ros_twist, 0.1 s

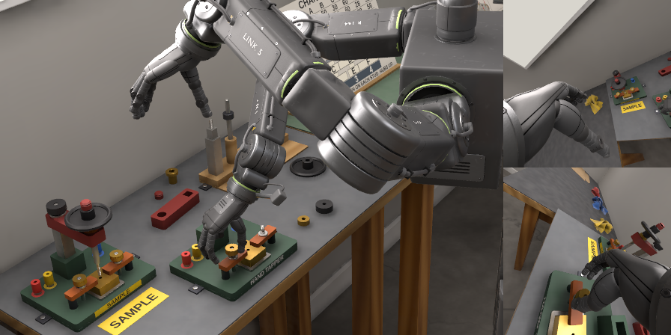R 450 125 75, -1 0 -100, 76 65 -1, 42, tips 12 8 105, 20 62 105, 5 62 105, -8 34 55, -18 33 50. L 440 310 472, 0 0 -100, -100 0 0, 81, tips 13 10 103, 18 -89 104, 3 -90 105, -11 -90 102, -24 -88 86. Base. Camera 3 1351 1010, 26 -83 -50, -96 -26 -7

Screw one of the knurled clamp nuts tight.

right_twist: {linear: {x: 0.072, y: -0.006, z: -0.004}, angular: {x: 0.00, y: 0.00, z: 0.00}}
right_gripper: {position: 0.032}
right_thumb: {thumb_x: 0.001, thumb_y: 0.015, thumb_z: -0.004}
right_index: {index_x: 0.000, index_y: 0.000, index_z: 0.000}
right_middle: {middle_x: 0.000, middle_y: 0.000, middle_z: 0.000}
right_ring: {ring_x: 0.000, ring_y: 0.000, ring_z: 0.000}
right_little: {little_x: 0.000, little_y: 0.000, little_z: 0.000}
left_twist: {linear: {x: -0.002, y: 0.007, z: -0.001}, angular: {x: 0.00, y: 0.00, z: 0.00}}
left_gripper: {position: 0.081}
left_thumb: {thumb_x: 0.000, thumb_y: 0.000, thumb_z: 0.000}
left_index: {index_x: 0.000, index_y: 0.000, index_z: 0.000}
left_middle: {middle_x: 0.000, middle_y: 0.000, middle_z: 0.000}
left_ring: {ring_x: 0.000, ring_y: 0.000, ring_z: 0.000}
left_little: {little_x: 0.000, little_y: 0.000, little_z: 0.000}
cmd_vel: {linear: {x: 0.000, y: 0.000}, angular: {z: 0.00}}
